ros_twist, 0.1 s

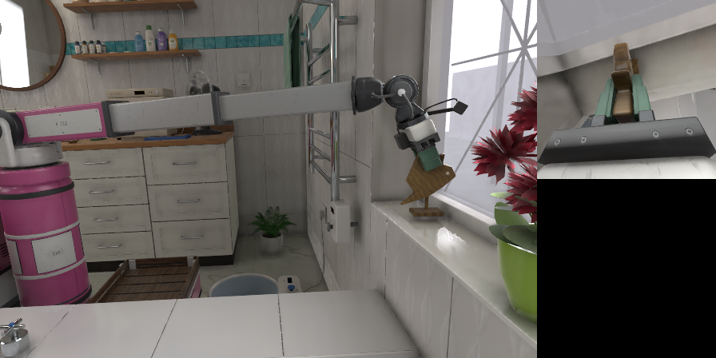R 1134 -384 803, 40 -4 -92, -11 -99 0, 18. Camera 743 -1155 943, 1 98 -20, 100 -2 -4

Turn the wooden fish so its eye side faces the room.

twist: {linear: {x: -0.003, y: -0.001, z: 0.004}, angular: {x: 0.00, y: 0.00, z: 0.00}}
gripper: {position: 0.000}
